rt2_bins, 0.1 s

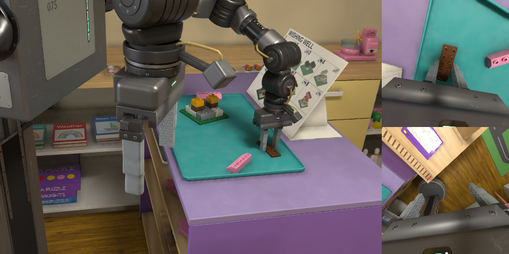R 451 -368 1150, 0 0 -100, 0 -100 0, 110. L 566 383 799, 0 0 -100, -80 -60 0, 31. Base. Camera 610 -820 1437, -21 87 -45, 96 26 5

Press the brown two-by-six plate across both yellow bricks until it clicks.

0 128 128 128 128 128 128 0 128 128 128 128 128 128 203 128 128 128
